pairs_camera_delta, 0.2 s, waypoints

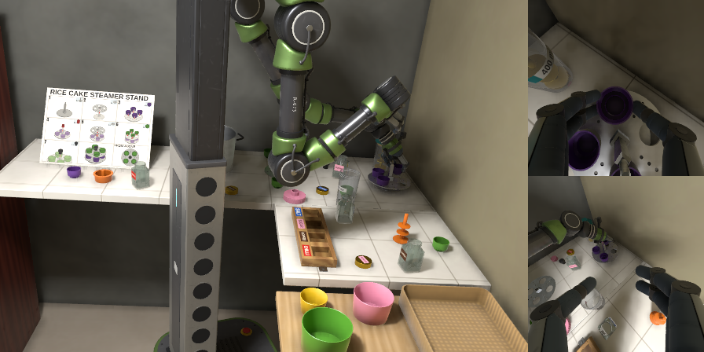R 390 -165 1565, 42 37 83, 79 31 -53, 54, tips 0 -36 145, 12 35 147, -12 35 147. L 542 -39 1986, 37 66 66, 56 40 -72, 41, tips 0 29 145, 12 -29 146, -12 -30 146. Base. Camera 1708, 8 -91 -41

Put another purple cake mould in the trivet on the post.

R: position x=+1 y=+0 z=+0 rotation rx=-0.4 ry=+0.1 rz=-0.3 grip=+1 thumb thumb_x=+0 thumb_y=+0 thumb_z=+0 index index_x=+0 index_y=+0 index_z=+0 middle middle_x=+0 middle_y=+0 middle_z=+0 | L: position x=-2 y=+10 z=+4 rotation rx=+0.1 ry=+0.3 rz=-0.3 grip=-14 thumb thumb_x=+0 thumb_y=-10 thumb_z=-2 index index_x=+0 index_y=+9 index_z=-2 middle middle_x=+0 middle_y=+9 middle_z=-2 | base forward=+0 left=+0 turn_left=+0.0
